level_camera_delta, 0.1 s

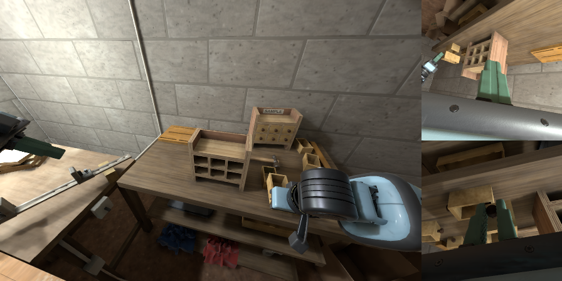R 214 400 234, 9 90 42, -98 -1 22, 14. L -380 222 268, 65 71 27, -38 0 92, 0. Base. Head -1 35. Camera 1328, 0 57 82, 100 0 0

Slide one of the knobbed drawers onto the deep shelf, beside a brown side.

R455497470499500500486 L500501500500500500500
